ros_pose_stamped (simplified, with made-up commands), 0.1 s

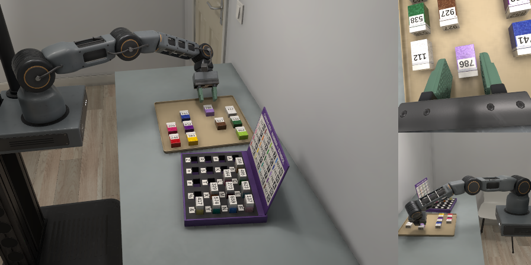R 655 90 60, 1 -73 -68, -100 -2 1, 44. Base. Camera 383 -1138 804, 15 79 -59, 98 -18 2
pose: {position: {x: 0.6549, y: 0.0897, z: 0.0598}, orientation: {x: 0.657, y: -0.640, z: 0.282, w: 0.280}}
gripper: {position: 0.0436}
base: {forward: 0.0000, left: 0.0000, turn_left: 0.000}

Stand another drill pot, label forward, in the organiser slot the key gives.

pose: {position: {x: 0.6550, y: 0.0898, z: 0.0517}, orientation: {x: 0.657, y: -0.641, z: 0.282, w: 0.279}}
